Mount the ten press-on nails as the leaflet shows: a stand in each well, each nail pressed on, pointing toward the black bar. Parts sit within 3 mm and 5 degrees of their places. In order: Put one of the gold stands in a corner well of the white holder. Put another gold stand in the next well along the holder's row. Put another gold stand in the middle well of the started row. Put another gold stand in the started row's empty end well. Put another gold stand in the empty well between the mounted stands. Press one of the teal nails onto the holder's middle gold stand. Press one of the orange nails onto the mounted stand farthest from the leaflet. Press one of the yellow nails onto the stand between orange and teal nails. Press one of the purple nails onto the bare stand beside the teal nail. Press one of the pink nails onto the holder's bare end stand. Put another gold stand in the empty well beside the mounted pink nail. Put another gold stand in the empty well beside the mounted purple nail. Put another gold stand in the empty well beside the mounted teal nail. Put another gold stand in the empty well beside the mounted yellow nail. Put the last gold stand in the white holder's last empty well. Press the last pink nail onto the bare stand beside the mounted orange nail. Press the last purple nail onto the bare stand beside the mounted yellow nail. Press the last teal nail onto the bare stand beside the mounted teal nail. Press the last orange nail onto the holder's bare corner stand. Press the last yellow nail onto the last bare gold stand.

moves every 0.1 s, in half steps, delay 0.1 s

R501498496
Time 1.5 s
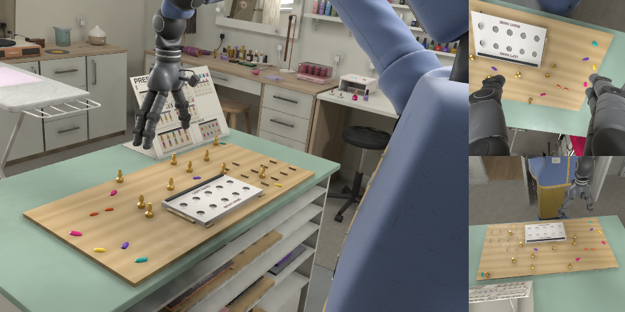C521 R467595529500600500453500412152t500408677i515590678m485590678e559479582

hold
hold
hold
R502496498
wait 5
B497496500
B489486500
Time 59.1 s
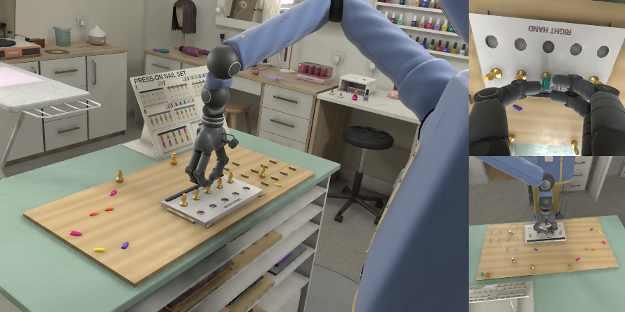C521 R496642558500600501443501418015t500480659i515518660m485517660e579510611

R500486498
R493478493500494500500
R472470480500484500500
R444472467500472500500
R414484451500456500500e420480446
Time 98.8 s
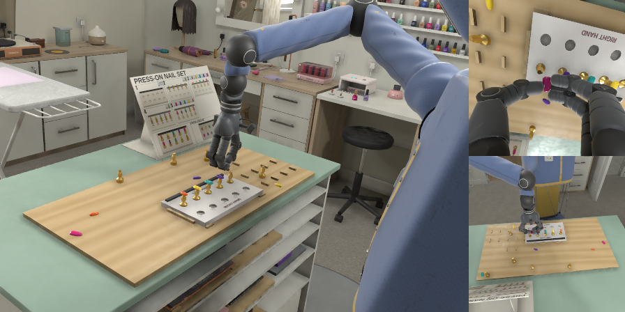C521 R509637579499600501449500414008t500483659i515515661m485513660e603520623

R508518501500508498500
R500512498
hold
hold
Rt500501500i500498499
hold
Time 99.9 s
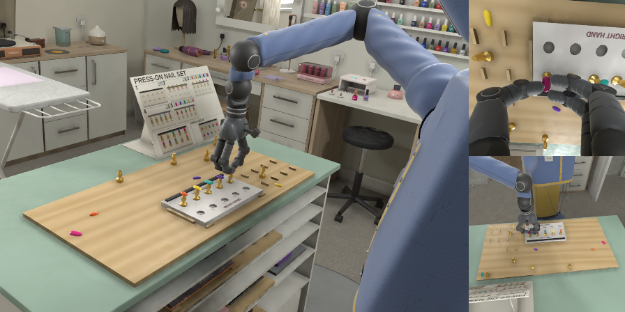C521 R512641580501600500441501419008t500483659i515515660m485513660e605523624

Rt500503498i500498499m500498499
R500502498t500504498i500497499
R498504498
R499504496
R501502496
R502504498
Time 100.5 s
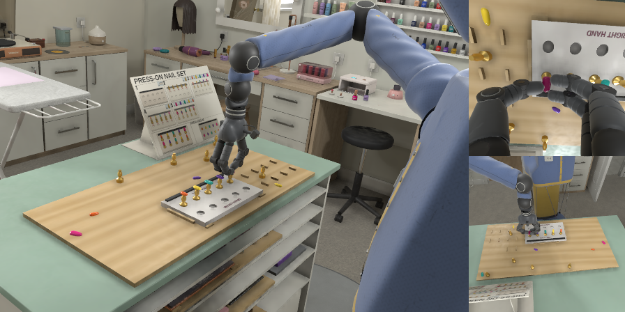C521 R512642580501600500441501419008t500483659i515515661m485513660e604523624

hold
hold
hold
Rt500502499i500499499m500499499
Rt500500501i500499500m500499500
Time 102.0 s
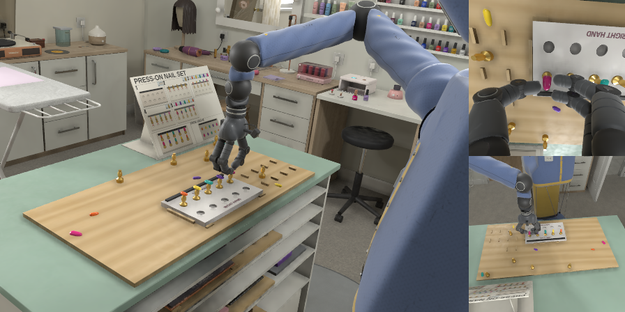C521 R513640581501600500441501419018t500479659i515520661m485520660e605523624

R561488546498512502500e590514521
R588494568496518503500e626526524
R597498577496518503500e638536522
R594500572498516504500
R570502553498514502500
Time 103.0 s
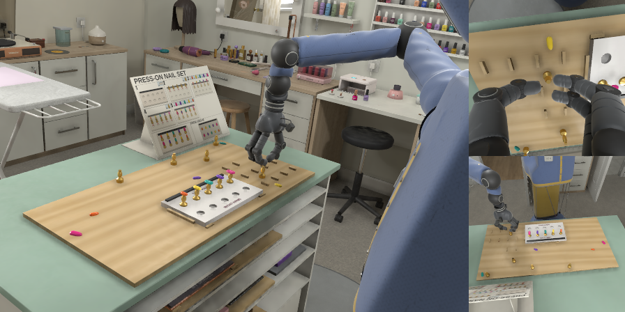C521 R541640602496600497428495431019t500479659i515520661m485520660e646535630

hold
R498506498
R498516498
R498526498
R498532498
R500530498e498508502
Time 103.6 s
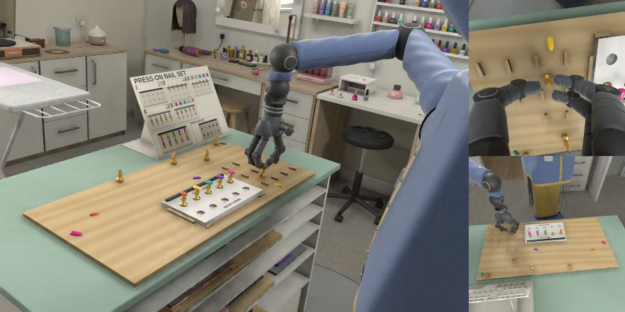C521 R540645602497600497428496431019t500479659i515520661m485520660e645536630

R500526498e496502499
R500516498
R500508498
R500502498
hold
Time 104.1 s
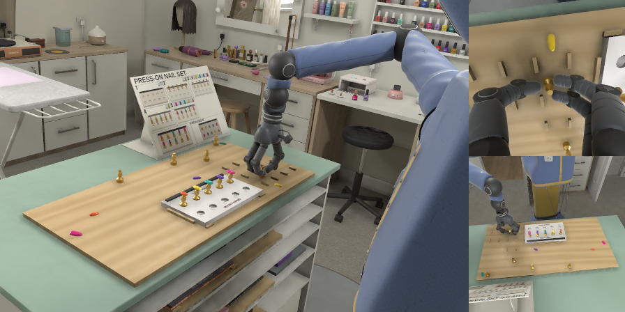C521 R541650602497600497428496431019t500479659i515520661m485520660e644537630

hold
Rt500506499i500494499m500495500
hold
Ri500495500
Rt500503500i500495500m500495500
Rt500503500i500495500m500495500
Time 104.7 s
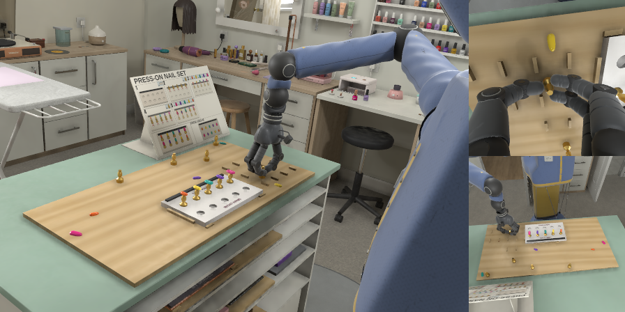C521 R540650602497600497428496431009t500484658i515515660m485516660e644537630

Ri500495500m500495500
Rt500504500i500495500m500495500
Rt500499500i500500499m500499500
Rt500500499i500500499
hold
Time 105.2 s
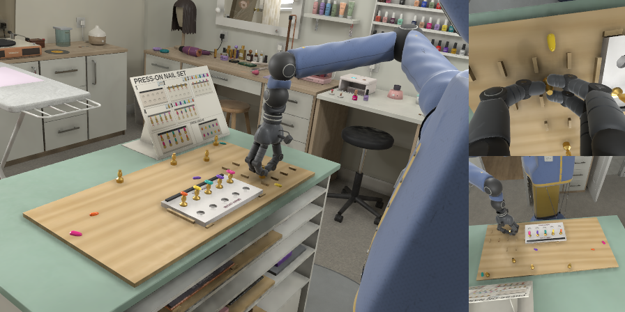C521 R540650602497600497428496431001t500487659i515509660m485510660e644537630

Rt500502499i500498500m500499499
hold
hold
R498488498i500499500
R497476494500502500500
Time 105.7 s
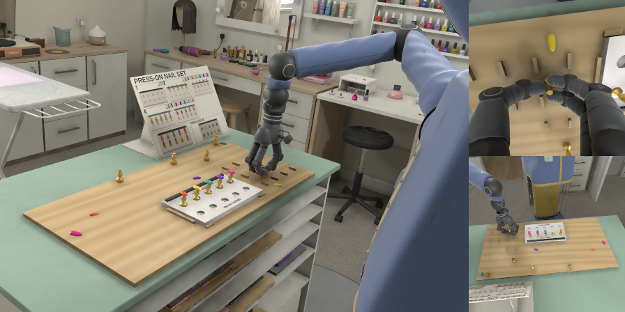C521 R540650602497600497428496431001t500487658i515509660m485511660e644537630

R491458475500510500500
R480446449500518500500
R464454415500530498500e442462495
R453474391500542498500e410458491
R451490391498544500500e409468488
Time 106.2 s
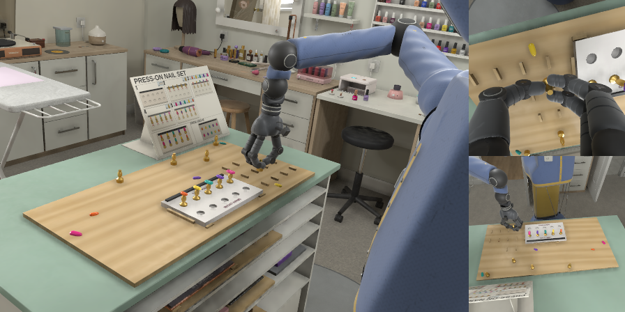C521 R536640592496600498419496442001t500487658i515509660m485511660e637532630

R460500402498538500500e415476487
R476514434498524500500
R486526466498512502500
R496530487498506502500
R501524496
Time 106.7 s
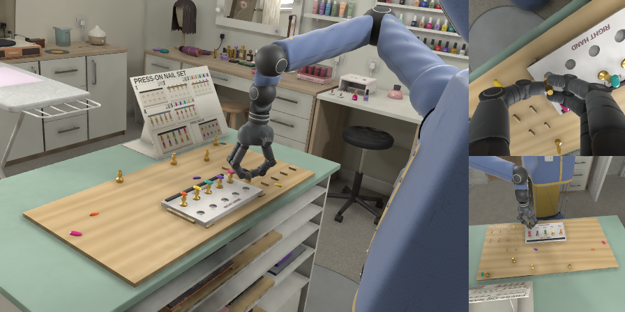C521 R527641572496600500406496466001t500487658i515509660m485511660e617527627

R500512498
hold
hold
hold
R500500498
R501502496
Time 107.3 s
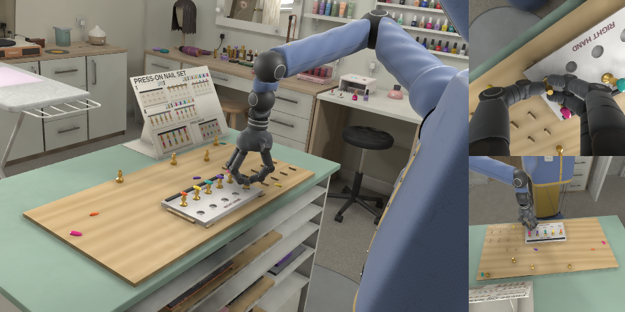C521 R526646571496600499405495468001t500487658i515509660m485511660e617529628

R501504496
R500504498
R500504498
R500504498
R500504498
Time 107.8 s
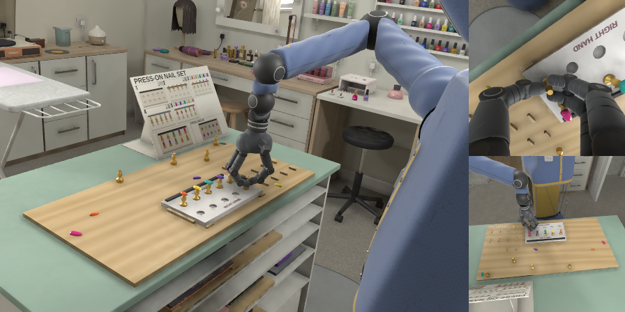C521 R526647571496600499405495468001t500487658i515509660m485511660e616529628

R502504498
R502504498
R500504498
R500504498
hold
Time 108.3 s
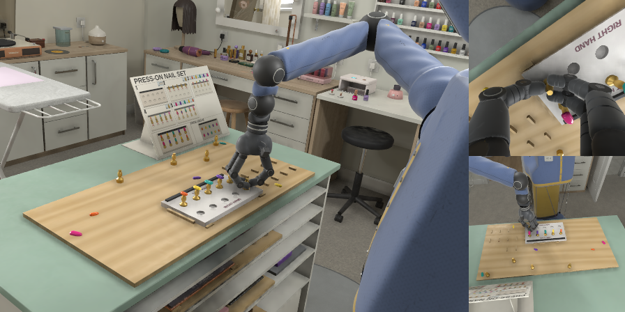C521 R526649571496600499405495468001t500487658i515509660m485510660e616530628

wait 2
Rt500500501i500501500
Rt500497500i500505500m500504500
Rt500493501i500509500m500508500
Rt500492501i500510500m500509500
Rt500494500
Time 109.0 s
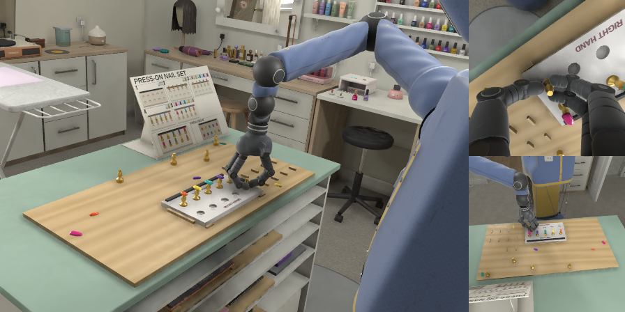C521 R526649571496600499405495468010t500483659i515515660m485515659e616531628

Rm500504501
hold
hold
R500492498
R500484498e510490501
R498466502e510480497
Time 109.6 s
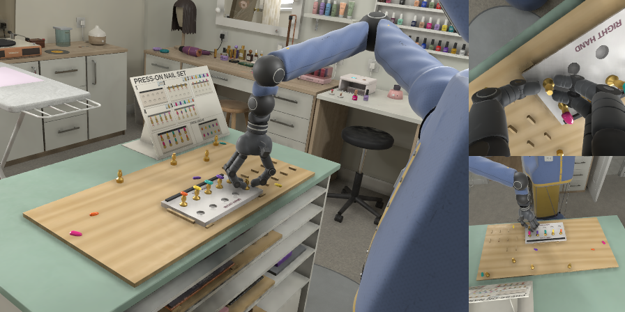C521 R526648571496600499405495468019t500478658i515520660m485520660e616530628

R493446509e518474498
R480442530e515474496
R462456562500500500500e508486497
R444476590e498494498
R432490606e486500498
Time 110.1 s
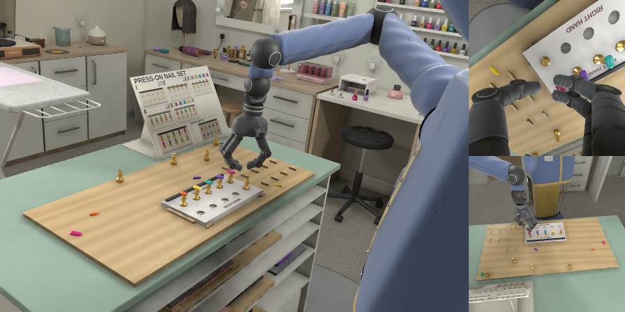C521 R522637579495600499405495468019t500478658i515520660m485520660e619525627

R425496613e472500496
R425498617e463498493
R427500618e457502492
R429498614e451500490
R439500597e453500490
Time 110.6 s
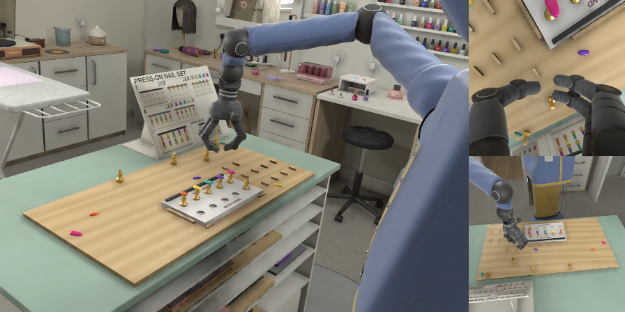C521 R501637613496600497405496468019t500478658i515520660m485520660e611525626

R453506571e459502491
R472512545e474510497
R488516519e490512501
R498516504e498508502
R500508498
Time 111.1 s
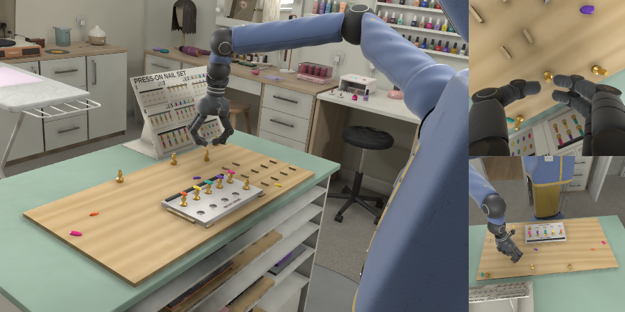C521 R493640628496600498405496468019t500478658i515520660m485520660e601526624

hold
hold
R501506496
R501514496
R500526498
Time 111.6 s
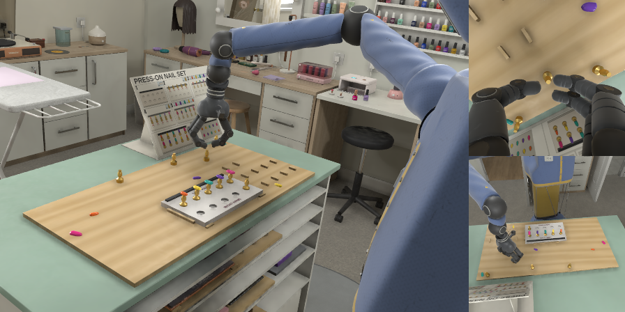C521 R493641628496600498405495468019t500478658i515520660m485520660e601527625

R500530498
R500532498
R500526498
R500516498
R501508496
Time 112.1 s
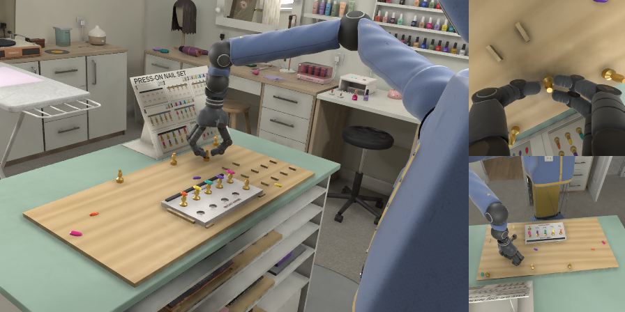C521 R492650628496600498405495468019t500478658i515520660m485520660e600531625

hold
R502498498
Rt500506500i500496500m500495500
Ri500495500
Rt500506500i500495500m500495500
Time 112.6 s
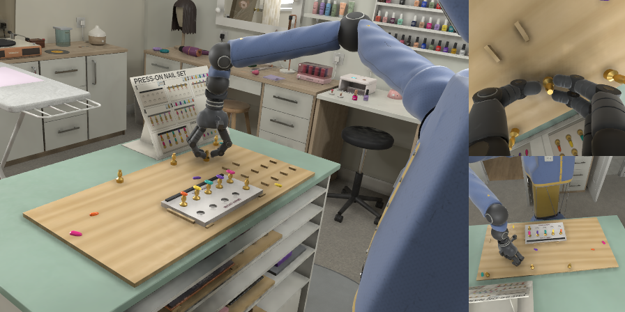C521 R493650628496600498405495468015t500481658i515518660m485518660e600532625

Rt500504500i500495500m500495500
Ri500495500m500495500
Rt500503500i500495500m500495500
Rt500503500i500495500m500494500
Rt500499500i500495500
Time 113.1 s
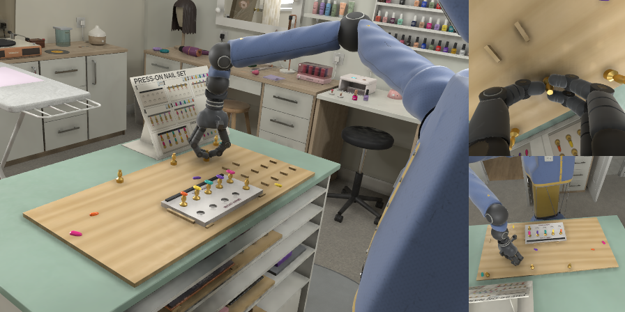C521 R493650628496600498405495468003t500486659i515512660m485512660e600532625

Rt500500499i500500499m500499499
hold
Rt500503499i500499499m500499499
hold
hold
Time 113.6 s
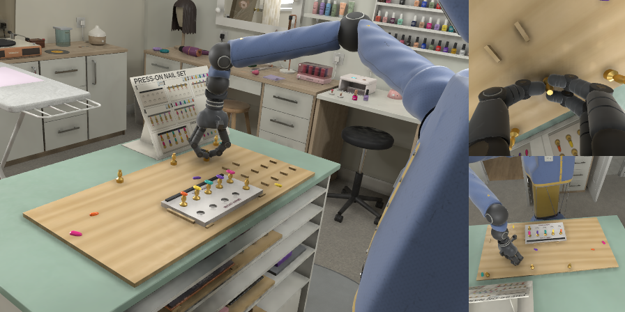C521 R493650628496600498405495468001t500487658i515510660m485509660e600532625

R501490496
R503478492
R511452473e511470495
R521430448e525464497
R533424413e533464498
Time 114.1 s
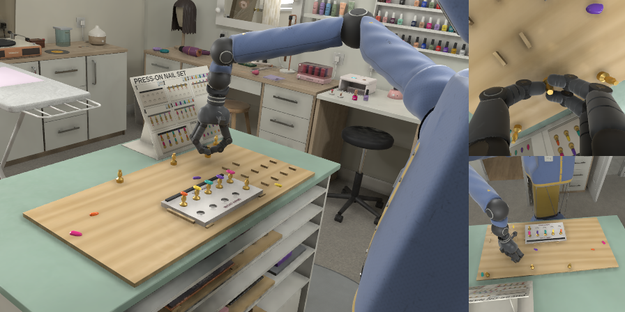C521 R494644624495600499405495468000t500487658i515510660m485509660e602529625

R546438389500500498500
R550462373
R553484368
R551496367e506492499
R553500366e497488496
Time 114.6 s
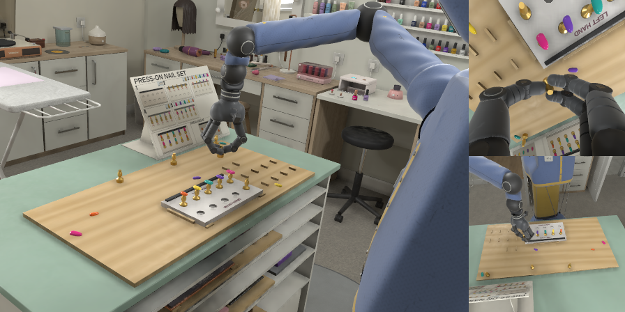C521 R504633597495600500405495468000t500487658i515510660m485509660e610523625

R553510368e485494494
R548522379e476504495
R539544402e472516498
R527558431e470526500
R515550462e478524501
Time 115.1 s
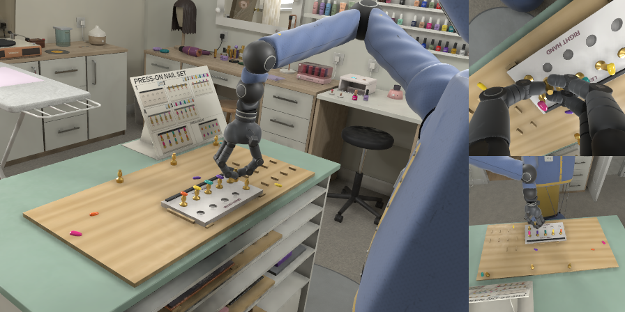C521 R516638565495600500405496468000t500487658i515510660m485509660e605522624

R506530485
hold
R502502498
hold
hold
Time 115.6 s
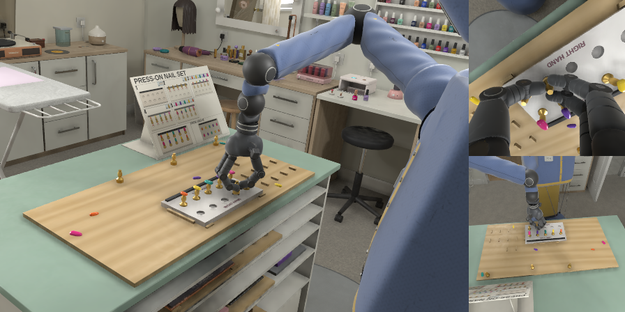C521 R518646560496600499405496468000t500487658i515510660m485509660e602526624

R500500498
R500502498
R500502498
R500502498
R500504498
R500504498
